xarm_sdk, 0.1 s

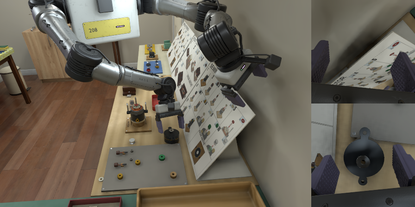R 464 128 863, 48 -7 -87, -7 -100 4, 82. L 702 253 1131, 11 60 -79, 21 -79 -57, 94. Base. Camera 1088 -167 1415, -79 30 -53, 38 92 -5
right.set_servo_cartesian([464.3, 128.5, 862.5, 177.6, -29.2, -3.0])
right.set_gripper_position(740)
left.set_servo_cartesian([701.6, 253.5, 1131.1, -144.0, -12.6, 6.1])
left.set_gripper_position(850)
base.move(0.0, 0.0, 0.0)

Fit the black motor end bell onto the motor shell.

right.set_servo_cartesian([464.0, 128.5, 842.0, 177.6, -29.3, -3.0])
left.set_servo_cartesian([701.6, 253.5, 1131.2, -144.0, -12.6, 6.1])
base.move(-0.2, 0.1, 0.0)
